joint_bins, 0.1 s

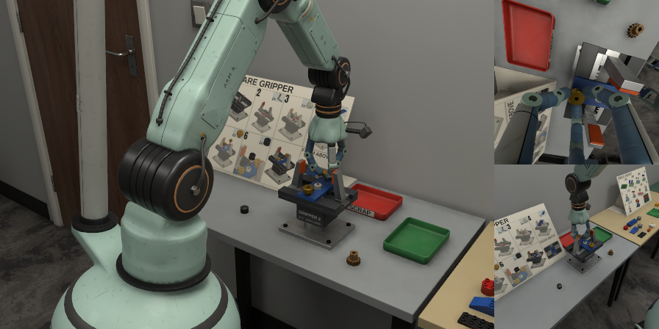R joints -18 28 102 -4 42 -162, 463 152 926, 1 0 -100, -100 -4 -1, 21, tips 0 -19 146, 17 9 146, -15 9 146. Torso joints 280. Base. Camera -366 -781 1562, 48 75 -44, 83 -55 -3

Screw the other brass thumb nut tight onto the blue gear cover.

128 128 127 128 128 144 10 128 128 128 127 128 127 128 128 128 128 128 128 128
